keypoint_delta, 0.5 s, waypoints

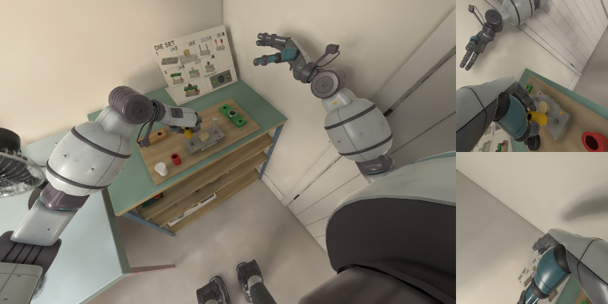R 111 287 607, -98 1 18, 18 -6 98, 119, tips 21 -14 152, 30 130 154, 6 130 155. L -164 513 442, -11 92 38, -96 0 -29, 22, tips 22 -36 153, 30 -80 154, 6 -77 154. Base. Camera 653, 0 84 54, 100 0 0

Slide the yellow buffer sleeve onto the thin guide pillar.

R500500500t500500500m500500500 L500553499513500505485500496t501487497i500508498m500504498 B500500500
